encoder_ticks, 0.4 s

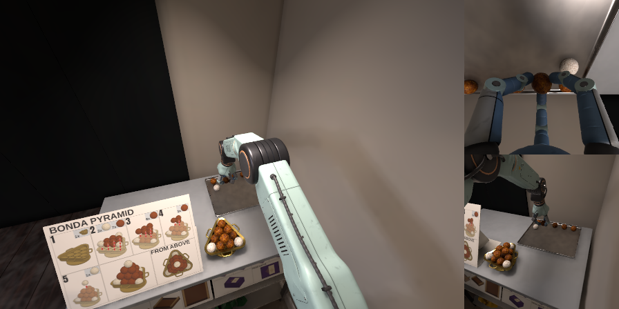R joints 9 54 63 2 43 -60, 681 -116 67, 23 -4 -97, 63 77 12, 29, tips 0 -23 146, 19 11 146, -20 11 147. Torso joints 291. Base. Camera 49 170 739, 72 -37 -59, -46 -89 0
2155,2657,2770,2066,2536,1361,29,0,-23,146,19,11,146,-20,11,147,291,0,0,2048

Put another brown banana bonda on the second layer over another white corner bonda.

2129,2493,3026,2048,2488,1415,14,0,-18,144,12,7,144,-12,7,144,291,0,0,2048
